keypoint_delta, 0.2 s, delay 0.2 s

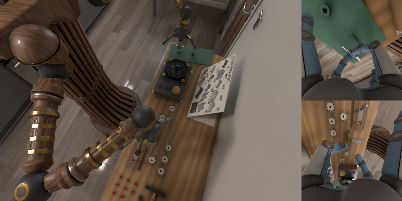R -33 801 170, 0 100 0, -49 0 87, 40, tips 0 -30 179, 144 0 159, 0 30 179, -146 0 157. L 221 1014 947, -2 100 -10, -20 -10 -97, 8, tips 0 14 163, 133 0 168, 0 -13 162, -133 0 168. Base. Camera 1938, -2 91 41, 100 2 0

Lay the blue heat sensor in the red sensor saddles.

R499500500499500504503500496t500500500i502500498m500500500r500500500 L480415442503502515503499506t500499498i499500501m500503499r501500501 B500500500
